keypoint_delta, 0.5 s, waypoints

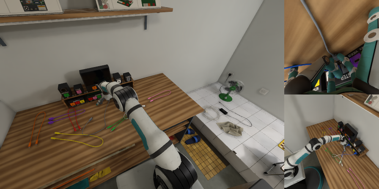R -319 773 758, -8 94 34, -23 -35 91, 35, tips 0 28 100, 113 -36 129, 15 20 147, -14 18 148, -110 -36 131. Base. Camera 783, 0 68 73, 100 0 0

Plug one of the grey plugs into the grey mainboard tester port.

R501501501500500503502503495t500500500i498499501m502496497r503500500l495497496 B500500500
